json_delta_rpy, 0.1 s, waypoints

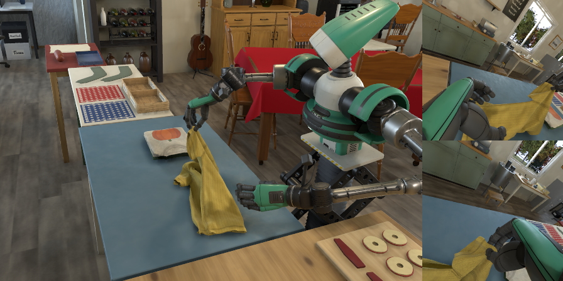R 571 -98 1038, 12 2 -99, 85 -52 9, 0, tips 17 44 122, 21 59 125, 4 57 125, -13 53 122, -28 55 109. L 505 216 981, -1 -93 -38, -100 1 1, 59, tips 15 -10 124, 21 -84 125, 4 -84 125, -13 -84 121, -28 -87 109. Base. Camera 989 1003 1596, -36 -81 -46, -92 38 4

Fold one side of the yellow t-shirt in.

{"right": {"position": {"x": -1.1, "y": 12.4, "z": 24.7}, "rotation": {"roll": 0.2, "pitch": -2.0, "yaw": 3.6}, "thumb": {"thumb_x": -0.4, "thumb_y": 9.9, "thumb_z": -4.6}, "index": {"index_x": -0.8, "index_y": -11.1, "index_z": -4.1}, "middle": {"middle_x": -0.2, "middle_y": -4.7, "middle_z": -2.1}, "ring": {"ring_x": 0.0, "ring_y": 0.8, "ring_z": 0.0}, "little": {"little_x": 0.2, "little_y": 0.9, "little_z": 0.0}}, "left": {"position": {"x": 0.0, "y": -0.2, "z": 0.1}, "thumb": {"thumb_x": 0.0, "thumb_y": -0.1, "thumb_z": 0.0}, "index": {"index_x": 0.0, "index_y": 0.5, "index_z": 0.0}, "middle": {"middle_x": 0.0, "middle_y": -0.1, "middle_z": 0.0}, "ring": {"ring_x": 0.0, "ring_y": 0.1, "ring_z": 0.0}}, "base": {"forward": 0.2, "left": 0.1, "turn_left": -0.1}}
